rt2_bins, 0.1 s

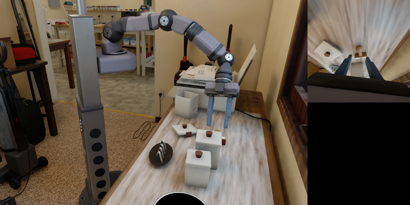R 308 -546 797, -40 -43 -81, 57 -81 15, 55. Camera -254 -1158 1232, 39 83 -40, 91 -42 0

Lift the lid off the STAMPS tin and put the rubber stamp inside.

0 130 129 128 128 138 137 145
